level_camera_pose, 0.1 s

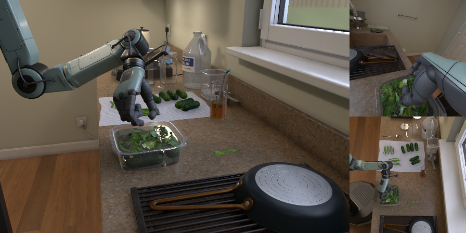R -76 307 749, 35 91 -23, -42 -6 -90, 25, tips 22 26 128, 22 87 131, 8 53 90, -14 48 80. Camera 1330, 0 36 93, 100 0 0
R481577437535591477458494410025t500500500i500500500m500500500r500500500

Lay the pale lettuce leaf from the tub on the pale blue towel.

R481578436535591477458494410025t500501500
